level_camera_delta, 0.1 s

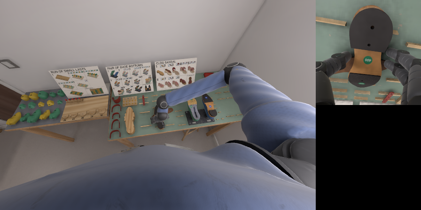R 11 914 356, -6 97 25, -97 0 -25, 76, tips 0 -50 176, 15 49 178, -15 49 178. Base. Camera 942, 0 87 49, 100 0 0

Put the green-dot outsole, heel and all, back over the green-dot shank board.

R500502500500500500501t500500500m500500500 B500500500
